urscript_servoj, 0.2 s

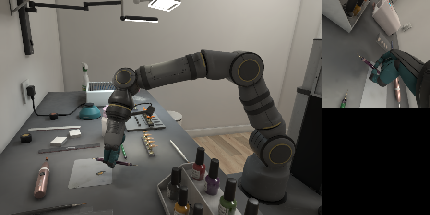R joints 15 22 2 84 36 66 -95, 533 -17 780, 10 -8 -99, 40 92 -3, 0, tips 15 29 90, 16 45 92, 6 38 54. Torso joints 268. Base. Camera 562 469 1093, -28 -91 -31, -96 28 4
servoj([0.2642, 0.3765, 0.0279, 1.4596, 0.6345, 1.1578, -1.6600])
rq_move(255)
set_thumb([0.015, 0.029, 0.090])
set_index([0.016, 0.045, 0.092])
set_middle([0.006, 0.038, 0.054])
set_torso([0.268])
set_base([0.000, 0.000, 0.0000])

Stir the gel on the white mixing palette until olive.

servoj([0.2091, 0.2421, 0.0050, 1.6200, 0.5854, 0.8026, -1.6297])
set_thumb([0.015, 0.032, 0.089])
set_index([0.017, 0.042, 0.090])
